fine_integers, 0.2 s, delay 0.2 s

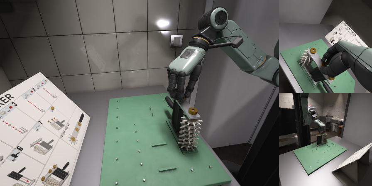R 482 69 193, 0 0 -100, 85 53 0, 17, tips 19 37 149, 31 73 150, 8 73 149, -13 52 67. Base. Camera 631 481 422, 2 -89 -46, -100 0 -4
48237,6950,19313,-15277,-27414,-5,1722,1887,3693,14866,3085,7325,15018,799,7325,14927,-1331,5217,6724,0,0,0

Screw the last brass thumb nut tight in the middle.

48242,6948,19403,-20498,-23790,95,246,2021,4907,14516,2955,6639,14816,785,6748,14687,-1330,5225,6727,8,-3,0
